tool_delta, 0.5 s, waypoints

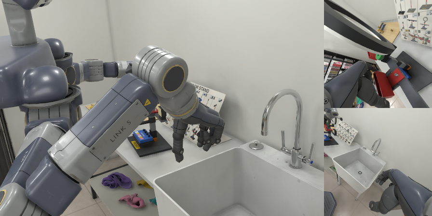R 38 333 618, -12 98 13, 75 0 66, 55, tips 15 12 124, 23 82 126, 6 82 125, -10 40 66, -22 39 59. L -122 564 1539, -30 95 -11, 35 0 -94, 61, tips 15 5 124, 15 -98 126, 6 -43 68, -10 -41 59, -22 -40 53. Base. Camera 828, -3 36 93, 100 8 0

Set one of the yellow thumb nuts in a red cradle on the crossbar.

R500500500500500500501t500500500i500500500m500500500r500500500l500500499 L482500448500500500501t500500500i500499500m500500505r500501508l501500506 B500500500
